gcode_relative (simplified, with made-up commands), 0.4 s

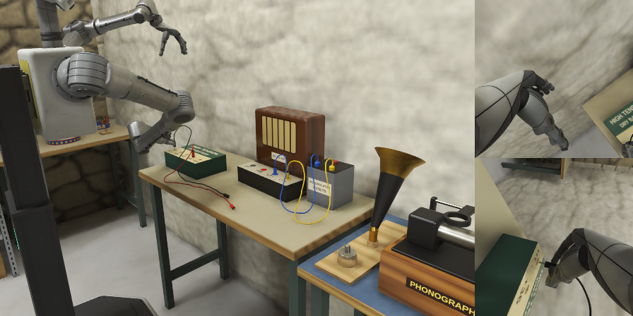R 554 251 114, 86 -21 -47, 25 97 3, 0, tips 18 39 122, 19 60 123, 7 48 68, -11 47 60. L 644 361 528, 0 0 -100, -100 0 0, 104, tips 9 10 133, 25 -112 135, 7 -113 135, -11 -113 131. Base. Camera -184 -1406 610, 52 79 -31, 82 -56 -5

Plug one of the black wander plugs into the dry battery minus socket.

T1 G91 G1 X0.8 Y0.5 Z-7.7 A0.0 B0.0 C0.0 S0.4
